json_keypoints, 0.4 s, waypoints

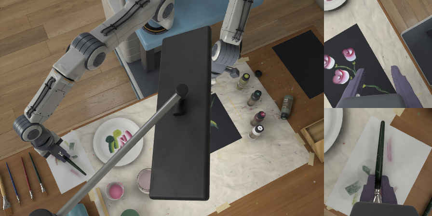R 593 -705 787, 23 12 -97, 44 -90 0, 10. L 595 -184 914, -11 -23 -97, -91 42 0, 45. Camera 956 -507 1903, -32 17 -93, 44 90 2
{"right": {"points": [565.1, -719.3, 902.8, 586.5, -691.7, 787.0, 599.8, -718.7, 786.9]}, "left": {"points": [607.8, -156.3, 1030.2, 565.3, -170.8, 914.3, 624.1, -198.0, 914.2]}}

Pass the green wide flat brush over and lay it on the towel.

{"right": {"points": [565.7, -721.6, 882.7, 589.7, -698.8, 766.9, 598.5, -716.8, 766.9]}, "left": {"points": [608.2, -157.2, 1029.2, 565.5, -171.6, 913.3, 624.3, -198.9, 913.2]}}
